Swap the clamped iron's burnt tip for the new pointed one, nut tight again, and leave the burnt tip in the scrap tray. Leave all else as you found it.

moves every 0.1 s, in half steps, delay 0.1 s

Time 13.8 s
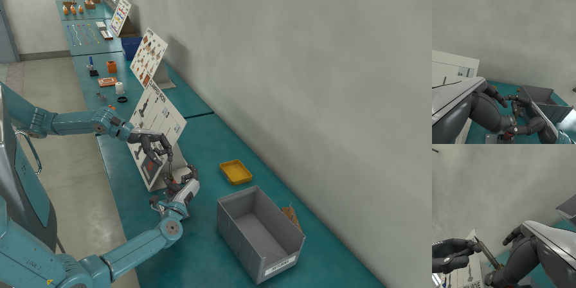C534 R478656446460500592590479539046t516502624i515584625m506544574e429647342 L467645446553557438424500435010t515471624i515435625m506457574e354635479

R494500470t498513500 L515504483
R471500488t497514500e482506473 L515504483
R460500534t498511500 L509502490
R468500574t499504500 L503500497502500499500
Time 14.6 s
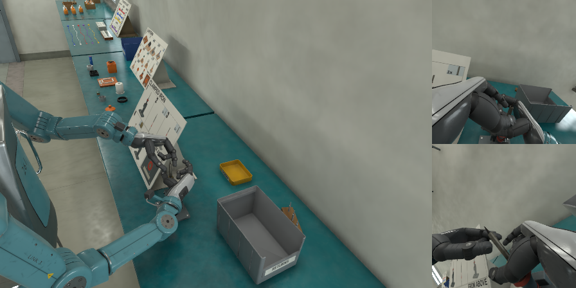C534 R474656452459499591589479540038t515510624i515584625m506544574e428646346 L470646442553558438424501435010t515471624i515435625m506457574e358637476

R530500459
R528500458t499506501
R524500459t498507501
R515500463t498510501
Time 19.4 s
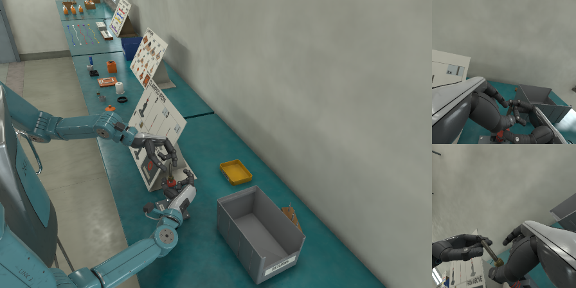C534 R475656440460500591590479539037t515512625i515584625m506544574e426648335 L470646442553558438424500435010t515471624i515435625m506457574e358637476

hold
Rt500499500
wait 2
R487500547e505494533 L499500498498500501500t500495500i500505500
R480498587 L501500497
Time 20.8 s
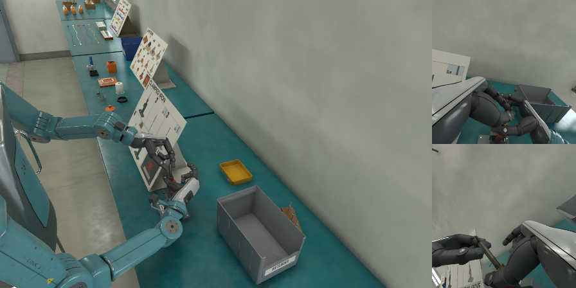C534 R478656446460500592590479539046t517502624i515584625m506544574e430647342 L470646441553557438424500435000t515463624i516442626m506457574e358637476

R495500472t497515500 L500500500500498500500m500500497
R474500480t497516500 Lm500500497
R476500489t498514499 Lt501497499m500500497
Lt501496499m500500497
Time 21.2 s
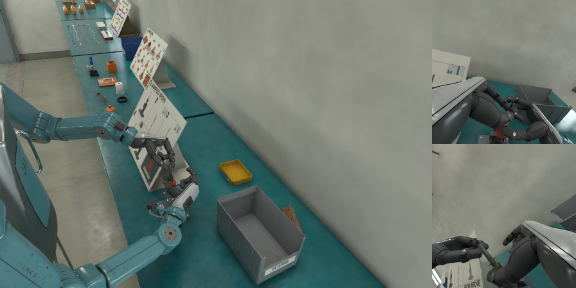C534 R477656441460500592590479539038t514511625i515584625m506544574e427648337 L470646442554557438425500434000t515464624i516444626m506456572e358637475

Rt501497500 Lm500500497
Rt501494500
Rt502493500 Lm500500498
Rt501495500
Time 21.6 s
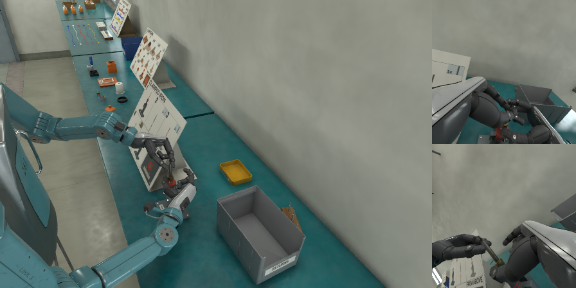C534 R475656441460500591590479539035t514514624i515584625m506544574e426648336 L470646441554557438425500434000t515463624i516444626m506456569e358637475

hold
hold
Lt500498499i500505498
Lt500499500i500502500
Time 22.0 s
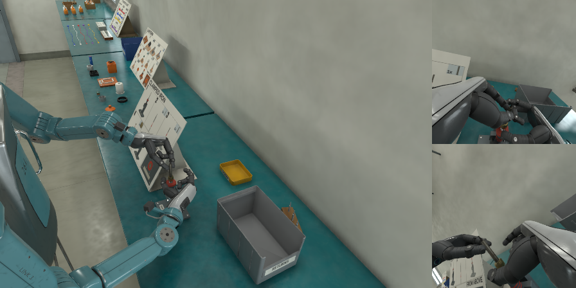C534 R475656441460500591589479540039t515510624i515584625m506544574e426648336 L470646441554557438425500434000t515463624i516444626m506456567e358637475

Lt500501500i500499500
Lt500501500i500499500
Lt500502500i500498500
Lt500503500i500498500
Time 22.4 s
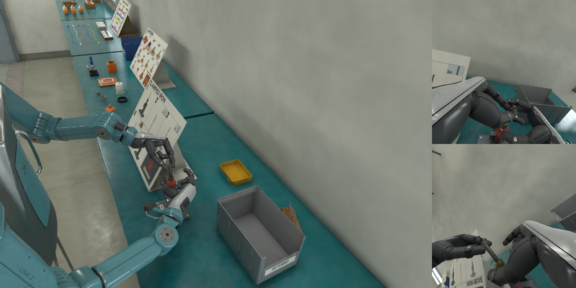C534 R475656440460500591589479540039t515509624i515584625m506544574e426648336 L470646441554557438425500434000t515464624i516442626m506456567e358637475

Lt500506500i499493499m500500501
Lt500504500m500501503
Li499496499m500500505
Lm500500505
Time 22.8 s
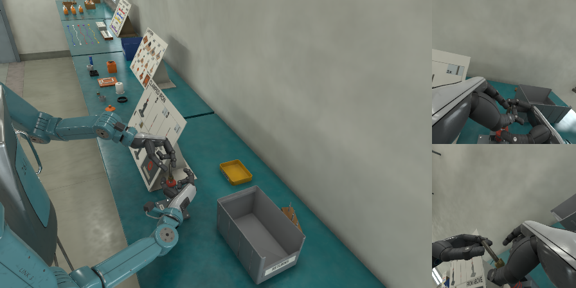C534 R475656440460500591589479540039t515509624i515584625m506544574e426648336 L470646441554557438425500434007t515469624i515438626m506457568e358637475

Lm500500502
Lm500500502
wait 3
L501500502
L499500503
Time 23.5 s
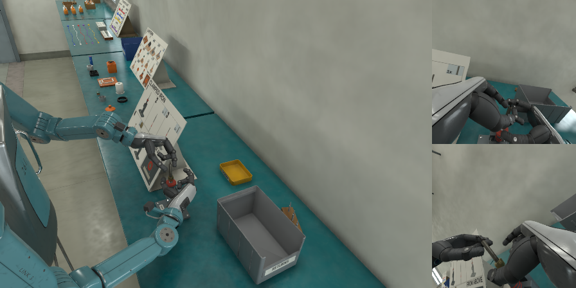C534 R475656440460500591589479540039t515509624i515584625m506544574e426648336 L470646441554557438425500434008t515469624i515436625m506457573e358637475

hold
L501500497m500500501
hold
hold
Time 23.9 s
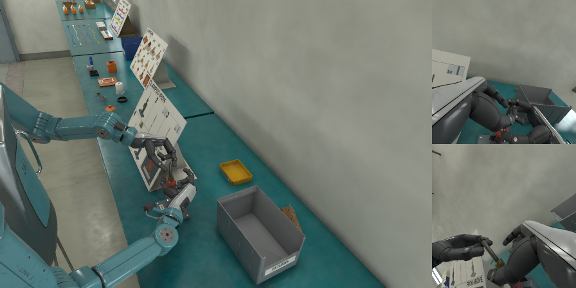C534 R475656440460500591589479540039t515509624i515584625m506544574e426648336 L470646441554557438425500434008t515469624i515436625m507457574e358637475

hold
L502500499t500496500i500504500
hold
L501500497i500505500
Lt500496500i501505500
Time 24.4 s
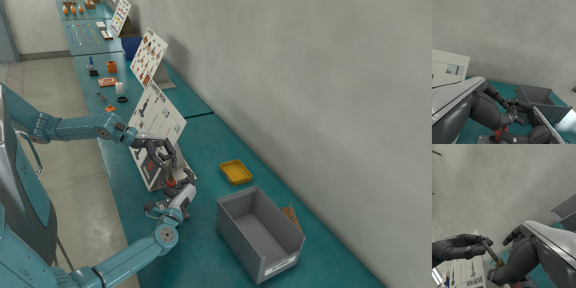C534 R475656440460500591589479540039t515509624i515584625m506544574e426648336 L471646441554557438425500434003t515466624i515439625m507457574e358637475

Li501505500
Lt500497500i501505500
Lt500500499i500501500
Lt500496499i500505498m500500498
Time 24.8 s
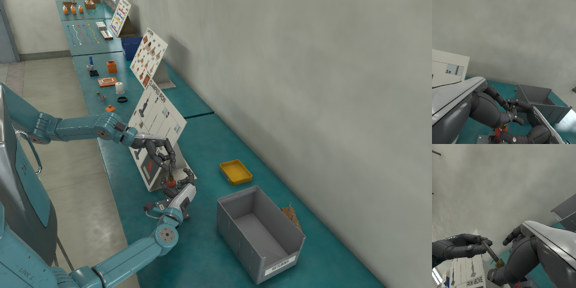C534 R475656440460500591589479540039t515509624i515584625m506544574e426648336 L471646441554557438425500434000t515464624i516443626m507457574e358638475

Lm500500497
Lt501495499i501505498
Lm500500497
Lm500500497
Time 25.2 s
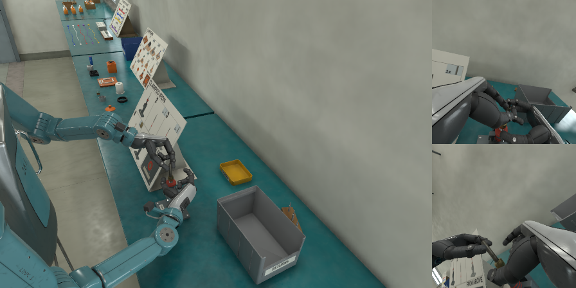C534 R475656440460500591589479540039t515509624i515584625m506544574e426648336 L471646441554557438425500434000t515464624i516444625m507457572e358638475

Lm500500497
Lm500500497
hold
hold
R487502542 L500496500
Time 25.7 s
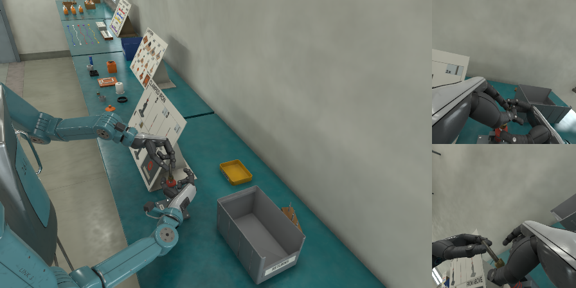C534 R475656440460500591589479540039t515509624i515584625m506544574e426648336 L471646441554557438425500434000t515463624i516443625m507457568e358638475

R477504579e502492562 L500494500
R493502570e511488558 L501494502
R518500532
R529498492
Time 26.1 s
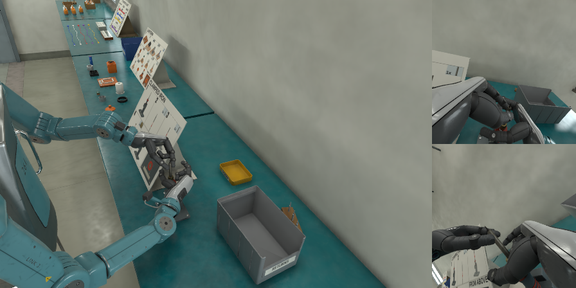C534 R473656452459499591589479540039t515509624i515584625m506544574e427647345 L471645441554557438425500434000t515463624i516443625m507457567e359637475

R531498470
R531498461t499505501
R530498457t498507501
R526498459t498509501
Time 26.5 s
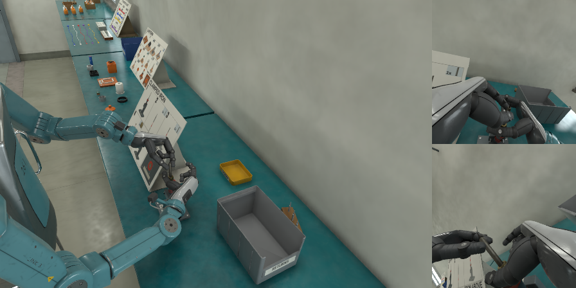C534 R477656448460500592590479539046t517503624i515584625m506544574e429646343 L471645441554557438425500434000t515463624i516443625m507457567e359637475

R516496465t497511501
R495498472t497514500 L500498500
R470502486t497516500
R462504533t498513499
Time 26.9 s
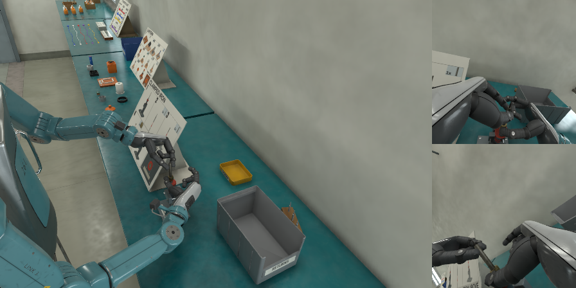C534 R479655442460500592590479539044t515505625i515584625m506544574e429647338 L471645441554557438425500434000t515463624i516443625m507457567e359637475

R468504574t500506500
R494500568t501496500
R518500532t502493500
R529500492
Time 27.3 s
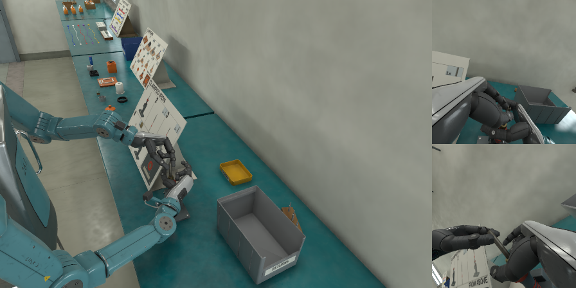C534 R473656452459499591589479540033t514516624i515584625m506544574e426647346 L471645441554557438425500434000t515463624i516443625m507457567e359637475

R531498472t500499500e524498475
R533498460e523502462
R531496455t498505501e519502464
R526496459t497508501
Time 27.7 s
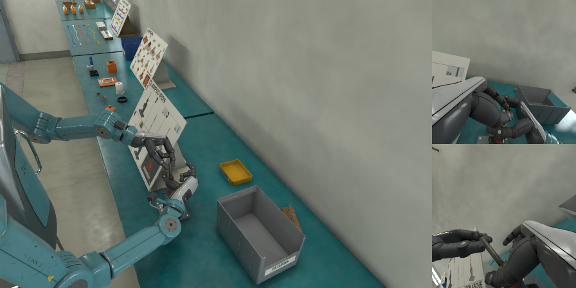C534 R477656448460500592590479539046t517503624i515584625m506544574e429646343 L470645441554557438425500434000t515463624i516443625m507457567e359637475

R516496465t497510501
R492500471t497514501
R470502486t498515500
R462504533t499513500
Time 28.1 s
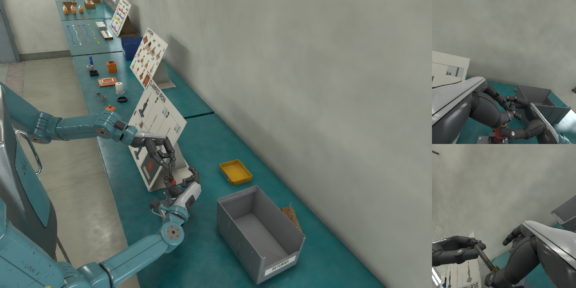C534 R479655442460500592590479539044t515504625i515584625m506544574e429647337 L471645441554557438425500434000t515463624i516443625m507457567e359637475

R468502574t500505499
R491500567t501497500
R517502530t501494500 L500498500
R528500490t501494500
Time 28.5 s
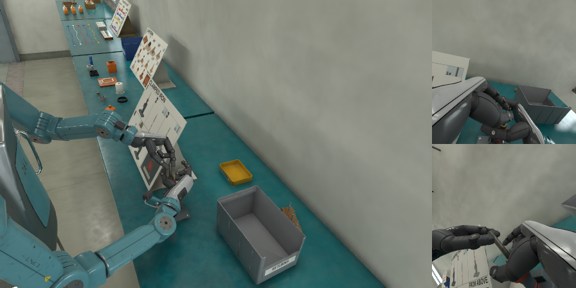C534 R473656452459499591589479540033t514515624i515584625m506544574e427647346 L471645441554557438425500434000t515463624i516443625m507457567e359637475

R531498470
R531498461
R530498457t498505501
R523496458t498508501
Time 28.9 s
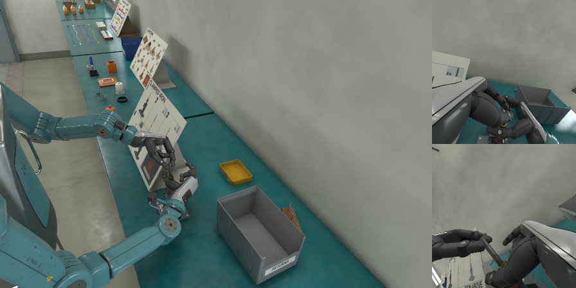C534 R477656448460500592590479539045t517503624i515584625m506544574e429647344 L470645441554557438425500434000t515463624i516443625m507457567e359637475

R515496463t498510501
R495500472t498512500e499504466
R474502480t498513500e485506469
R476502489t499511500e483506481 L502498499
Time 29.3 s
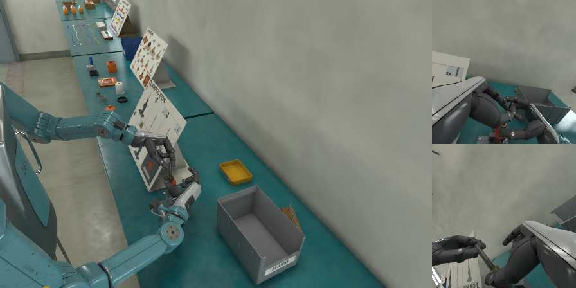C534 R478655442460500592590479539044t515505625i515584625m506544574e429647337 L471645441554557438425500434000t515463624i516443625m507457567e359637475

Rt500504500 L500498500
R497500499t501497500
Rt501495500
L500498500
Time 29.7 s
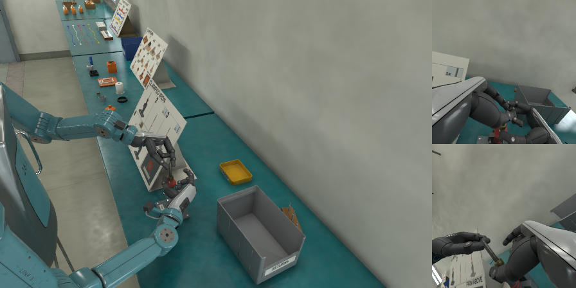C534 R475656440460500592590479539035t515514625i515584625m506544574e427648335 L471645441554557438425500434000t515463624i516443625m507457567e359637475

hold
hold
Rt500499500
hold
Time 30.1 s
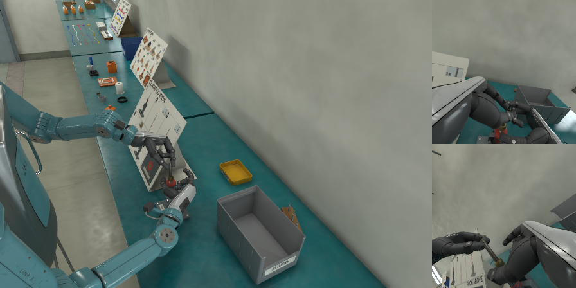C534 R475656440459500591589479540039t515510625i515584625m506544574e427648335 L471644441554557438425500434000t515463624i516443625m507457567e359637475

hold
R488502544
R478502583
R493500572
R518500532
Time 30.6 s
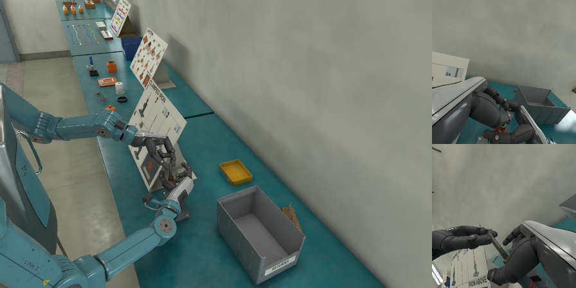C534 R473656451459499591589479540039t515509625i515584625m506544574e426647343 L471644441554557438425500434000t515463624i516443625m507457567e359637475

R529500492
R531498470
R533498460t499505500
R530498457t498508500
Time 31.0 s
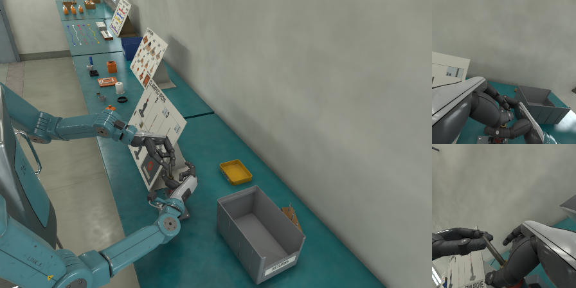C534 R477656449460500592590479539046t516503624i515584625m506544574e428646345 L471644441554557438425500434000t515463624i516443625m507457567e359637475

R524496459t498510500
R516498465t497511501
R497500471t497513501
R472502486t497515500e485506474 L502498499
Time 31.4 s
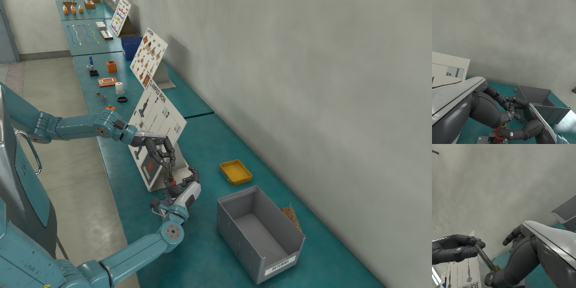C534 R479655442460500592590479539046t516503624i515584625m506544574e429647339 L471644441554557438425500434000t515463624i516443625m507457567e359637475

R462502533t498513500
R468502574t500506499
R494500568t501496500
R518502532t502493500
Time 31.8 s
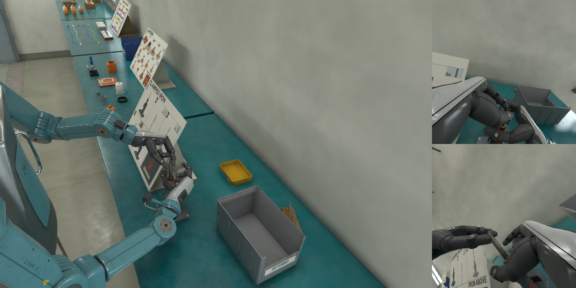C534 R473656451459499591589479539032t514517624i515584625m506544574e426647343 L471644441554557438425500434000t515463624i516443625m507457567e359637475

R529500492t501493500
R531498472
R533498460
R531498455t498506501
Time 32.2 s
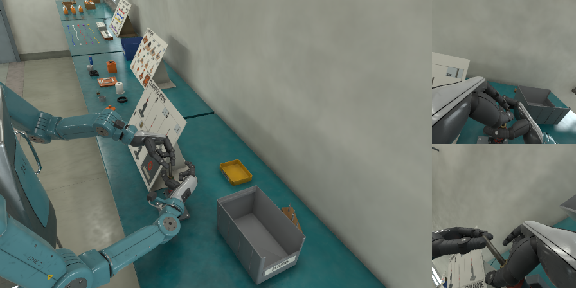C534 R476656449460500592590479539045t517504624i515584625m506544574e428646345 L470644441554557438425500434000t515463624i516443625m507457567e359637475

R526496459t498508501
R518498464t497509501
R494500470t497513501
R470502486t497514500
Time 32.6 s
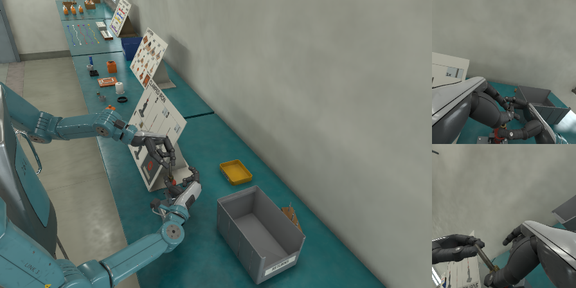C534 R479655442460500592590479539047t516502624i515584625m506544574e430647339 L471644441554557438425500434000t515463624i516443625m507457567e359637475

R462504533t498512500 L500500500
R468502574t500504499e496494554
R491500567t501497500
R517500530t502495500 L500498500
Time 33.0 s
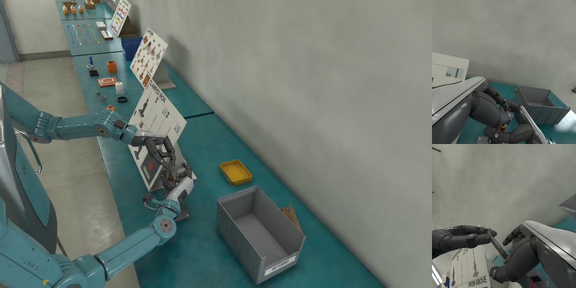C534 R473656451459499591589479540034t514515624i515584625m506544574e426647343 L471644441554557438425500434000t515463624i516443625m507457567e359637475

R528500490t501495500
R531498470t500499500
R531498461t499503500
R528496458t499506501
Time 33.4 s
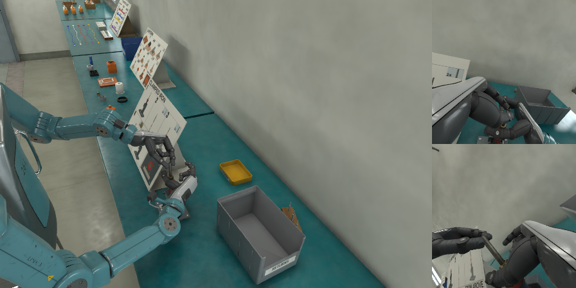C534 R477656449460500592590479539045t516503624i515584625m506544574e429646345 L470644441554557438425500434000t515463624i516443625m507457567e359637475

R524496459t498508501
R515498463t498510501
R494500470t498513500
R474502480t498514500
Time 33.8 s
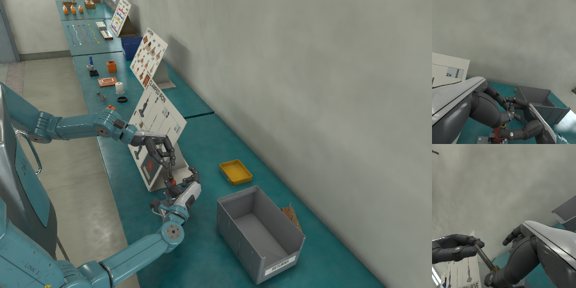C534 R479655442460500592590479539046t516503624i515584625m506544574e430647339 L471644441554557438425500434000t515463624i516443625m507457567e359637475

R475502491t499512499
R488500496t500505500 L500498500
Rt500497500 Lt502496499m500499500
Rt501494500
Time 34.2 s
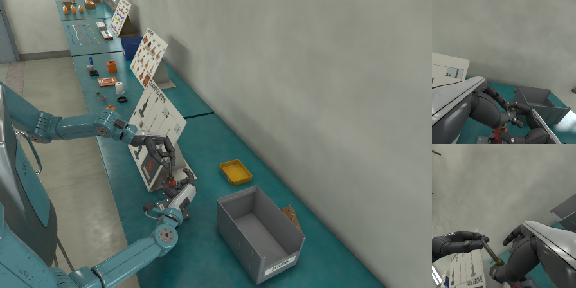C534 R475656440460500592590479539033t514516624i515584625m506544574e426648336 L471644441554557438425500434000t515463624i516443625m507457567e359637475

L500498500
hold
hold
hold
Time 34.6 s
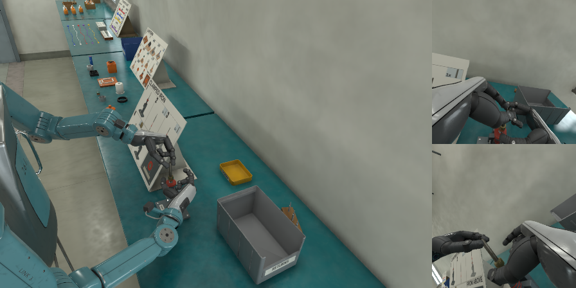C534 R475656440460500591589479540039t515510624i515584625m506544574e426648336 L471643441554557438425500434000t516463624i516443625m507456567e359637475

hold
Lt500498499i500502499
Lt499500500i500500501
Lt500501500i500499500
Lt500502500i500498500
Lt501503500i500498499
Lt501503500i500497500
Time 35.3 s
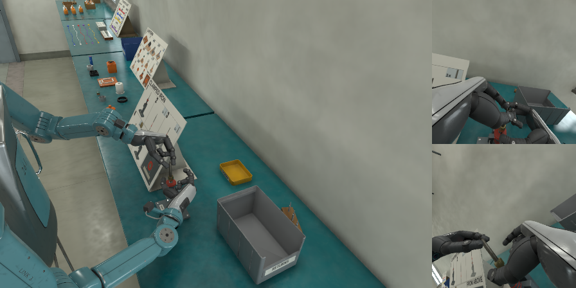C534 R475656440460500591589479540039t515510624i515584625m506544574e426648335 L471643441554557438425500434001t515465624i516442626m507456568e359637475

Lt500503500i499496500m500500502
Lt499503500m500501503
Lm500502504
Lm500501504
